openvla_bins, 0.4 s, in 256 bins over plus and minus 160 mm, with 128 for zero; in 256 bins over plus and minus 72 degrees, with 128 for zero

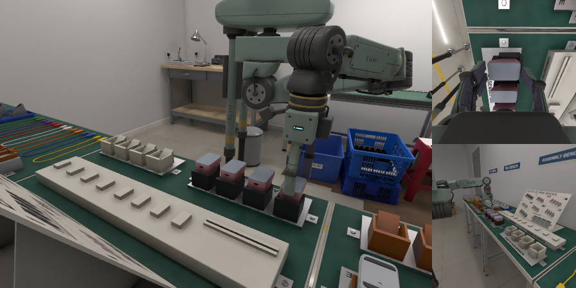R 162 70 484, -1 92 39, -52 33 -79, 70. Base. Camera 309, 1 -92 -39

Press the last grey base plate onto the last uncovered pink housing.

128 117 123 128 128 128 154 128 128 128
